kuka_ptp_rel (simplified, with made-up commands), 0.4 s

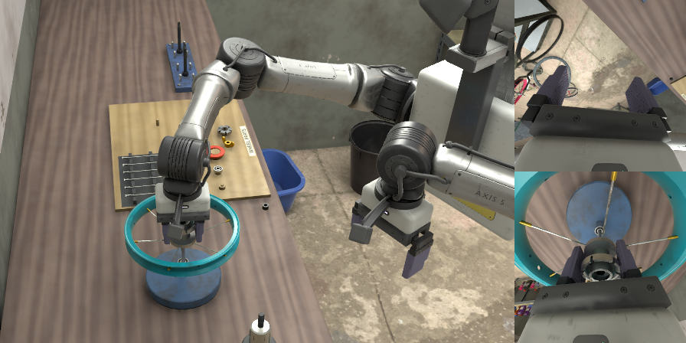R joints 107 31 -108 74 -75 87 -19, 632 -224 985, 0 -3 -100, 86 -52 2, 49. L joints 122 32 -98 94 118 -97 62, 500 136 1140, 0 0 -100, 0 -100 0, 94. Torso joints 222. Base. Camera 1157 561 1830, -54 -60 -60, -77 64 5

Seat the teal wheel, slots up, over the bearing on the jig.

R: PTP_REL {A1 -3.35, A2 -0.08, A3 -0.29, A4 -0.13, A5 -0.76, A6 -2.47, A7 -0.03}
R: GRIP(38.5)
L: PTP_REL {A1 0.10, A2 0.28, A3 -0.01, A4 0.27, A5 0.06, A6 -0.16, A7 0.00}
